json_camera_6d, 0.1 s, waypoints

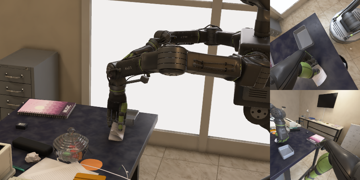R 5 -81 2001, -16 96 -22, -93 -22 -29, 96, tips 15 -12 123, 21 106 124, 4 106 125, -13 107 122, -28 104 102. L -54 143 1699, -4 97 -26, -3 -26 -97, 1, tips 15 -36 126, 21 -55 126, 4 -50 126, -13 -53 122, -28 -59 110. Camera 756, 4 -94 -35
{"right": {"position": [0.005, -0.081, 2.001], "rotation": [0.326, -0.157, -0.932, -0.932, -0.218, -0.289], "gripper": 0.096, "thumb": [0.015, -0.012, 0.123], "index": [0.021, 0.106, 0.124], "middle": [0.004, 0.106, 0.125], "ring": [-0.013, 0.107, 0.122], "little": [-0.028, 0.104, 0.102]}, "left": {"position": [-0.054, 0.143, 1.699], "rotation": [0.999, 0.030, -0.037, -0.028, -0.259, -0.965], "gripper": 0.001, "thumb": [0.015, -0.036, 0.126], "index": [0.021, -0.055, 0.126], "middle": [0.004, -0.050, 0.126], "ring": [-0.013, -0.053, 0.122], "little": [-0.028, -0.059, 0.110]}}

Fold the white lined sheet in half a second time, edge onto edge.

{"right": {"position": [0.005, -0.081, 2.001], "rotation": [0.326, -0.157, -0.932, -0.932, -0.218, -0.289], "gripper": 0.096, "thumb": [0.015, -0.012, 0.123], "index": [0.021, 0.106, 0.124], "middle": [0.004, 0.106, 0.125], "ring": [-0.013, 0.107, 0.122], "little": [-0.028, 0.104, 0.102]}, "left": {"position": [-0.054, 0.141, 1.700], "rotation": [0.998, 0.052, -0.046, -0.029, -0.298, -0.954], "gripper": 0.000, "thumb": [0.015, -0.045, 0.125], "index": [0.021, -0.048, 0.125], "middle": [0.004, -0.048, 0.126], "ring": [-0.013, -0.047, 0.122], "little": [-0.028, -0.053, 0.109]}}
